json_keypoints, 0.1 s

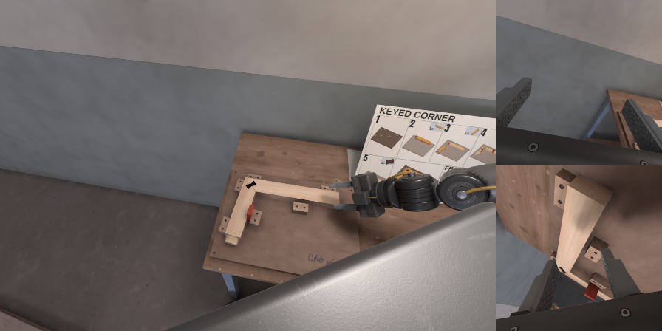R 351 -387 115, 52 43 -74, -83 5 -56, 52. L 483 390 428, 77 -59 -25, -59 -80 9, 110. Base. Head -20 54. Camera 119 -25 742, 55 -20 -81, -33 -94 0
{"right": {"points": [287.8, -438.4, 203.7, 380.4, -388.7, 135.5, 320.9, -385.3, 95.1]}, "left": {"points": [390.6, 460.8, 457.8, 444.1, 337.6, 433.4, 520.9, 441.9, 421.9]}, "base": [0.0, 0.0, 0.000], "head": [-0.341, 0.944]}

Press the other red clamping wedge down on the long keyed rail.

{"right": {"points": [244.6, -479.1, 206.4, 336.2, -430.9, 135.8, 281.4, -445.2, 91.5]}, "left": {"points": [391.0, 461.4, 457.5, 444.6, 338.2, 433.1, 521.3, 442.5, 421.6]}, "base": [0.2, 0.0, 0.000], "head": [-0.340, 0.943]}
